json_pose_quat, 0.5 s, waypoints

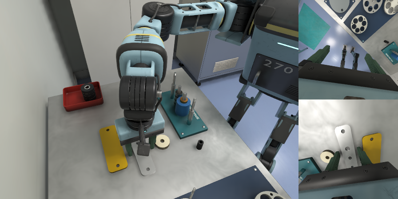R 632 -247 19, 0 0 -100, 86 -50 1, 54. L 483 130 216, 0 0 -100, 0 -100 0, 110. Base. Camera 837 -53 491, -55 -44 -71, -63 77 1
{"right": {"position": [0.632, -0.247, 0.019], "rotation": [0.003, 0.867, 0.499, 0.001], "gripper": 0.054}, "left": {"position": [0.483, 0.130, 0.216], "rotation": [0.000, -1.000, 0.000, 0.000], "gripper": 0.110}, "base": [0.000, 0.000, 0.000]}

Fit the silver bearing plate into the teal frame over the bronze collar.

{"right": {"position": [0.632, -0.248, 0.014], "gripper": 0.014}}
